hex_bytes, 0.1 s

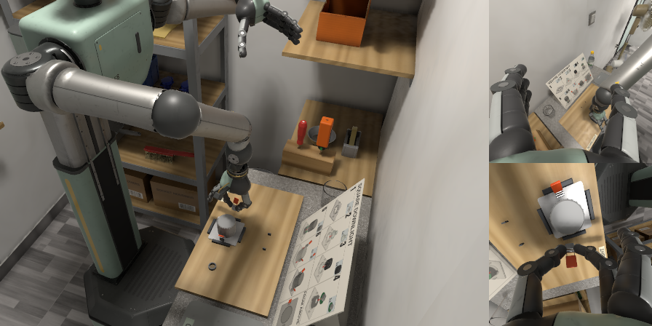R -13 981 848, -5 100 2, -84 -6 54, 9, tips 0 -15 144, 23 78 145, 0 12 146, -23 88 141. L 73 485 961, 40 41 -82, -92 16 -37, 126, tips 0 76 145, 23 -74 147, 0 -74 147, -23 -74 147. Camera 1085, 1 69 73, 100 -2 0

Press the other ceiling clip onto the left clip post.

80D81F84E7DE8056F0FFF800800800800800800800800800800800800800800800800800800000800800800800800800800800800800800800
